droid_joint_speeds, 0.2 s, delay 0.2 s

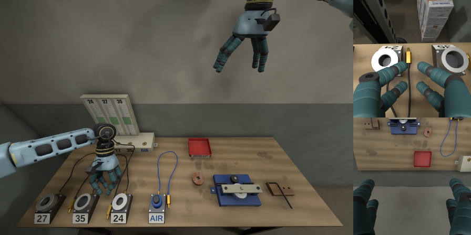R joints 140 14 -132 43 -40 110 109, 532 -204 457, 0 0 -100, 0 100 0, 112, tips 19 -66 131, 19 66 131, -19 66 131, -19 -66 131. L joints 83 62 -101 109 -72 100 135, 306 266 76, -60 1 -80, 3 100 -2, 14, tips 19 15 131, 19 -15 131, -19 -15 131, -19 15 131. Torso joints 723. Base. Camera 138 0 581, 75 -1 -66, -1 -100 0

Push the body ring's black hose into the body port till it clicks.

[0.01, 0.01, 0.00, 0.01, 0.00, 0.00, 0.00, 0.00, 0.000, 0.000, 0.000, 0.000, 0.000, 0.000, 0.000, 0.000, 0.000, 0.000, 0.000, 0.000, -0.05, -0.05, -0.02, -0.10, 0.04, 0.03, -0.03, 0.86, 0.000, 0.000, 0.000, 0.000, 0.000, 0.000, 0.000, 0.000, 0.000, 0.000, 0.000, 0.000, 0.000, 0.000, 0.000, 0.00]
